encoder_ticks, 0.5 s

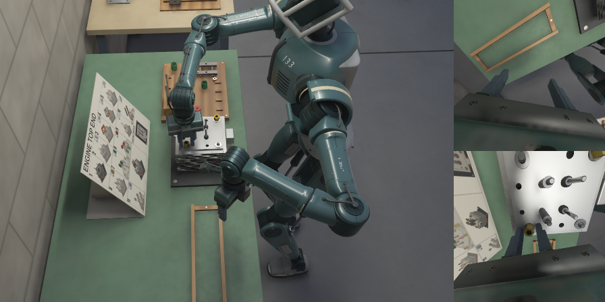R joints 86 -5 -92 74 87 -87 161, 432 106 146, 0 0 -100, -99 -14 0, 26. L joints 120 97 -112 128 -88 98 -9, 300 396 212, 0 -1 -100, -66 -75 1, 82. Torso joints 438. Base. Camera 367 1119 1382, -4 -62 -79, -100 6 1
3027,1994,997,2893,3036,1057,3880,26,3413,3149,770,3507,1051,3159,1948,82,438,0,0,2048

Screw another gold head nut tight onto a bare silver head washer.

3030,1994,991,2892,3040,1062,3407,26,3412,3149,769,3507,1050,3158,1948,82,439,0,0,2048
